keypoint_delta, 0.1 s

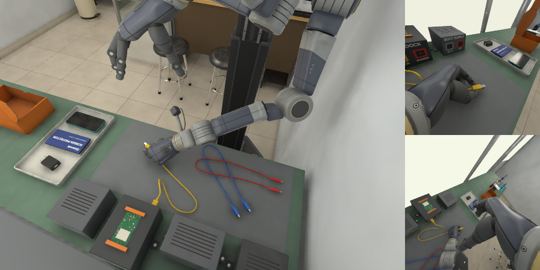R -95 266 365, 4 100 -4, -100 4 -3, 96, tips 15 -12 123, 21 106 124, 4 106 125, -13 107 122, -28 104 102. L -176 681 469, -52 71 48, 70 3 71, 2, tips 15 -34 124, 16 -57 125, 7 -45 65, -10 -42 57, -21 -41 52. Base. Camera 706, 2 78 62, 100 -3 0

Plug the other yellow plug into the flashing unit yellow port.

R500500500 L511487491488493497497495502t501489497i502510496m500500499r499499499l500500499 B500500500
